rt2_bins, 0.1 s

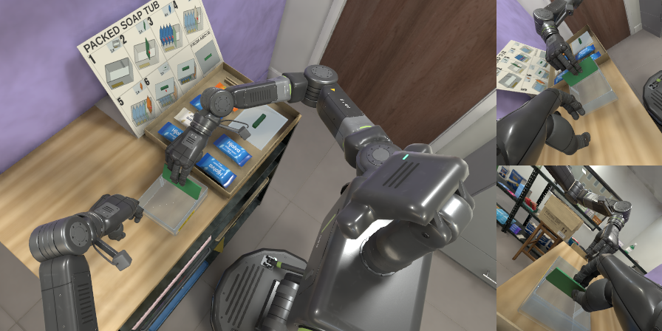R 453 -73 931, 7 40 -91, 7 91 40, 0, tips 15 39 124, 24 53 125, 6 52 125, -10 43 56, -22 42 51. L 496 98 949, 0 0 -100, 1 100 0, 31, tips 15 -24 124, 24 -70 126, 6 -70 126, -10 -41 66, -22 -39 59. Base. Camera 232 237 1733, 9 -47 -88, -90 -42 13

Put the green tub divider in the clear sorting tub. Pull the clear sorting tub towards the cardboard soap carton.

0 128 130 127 115 130 128 254 128 128 128 128 128 128 128 128 128 128 128 128 128 128 128 128 128 128 128 128 128 173 128 128 128 128 128 128 128 128 128 128 128 128 128 128 128 128 128 128
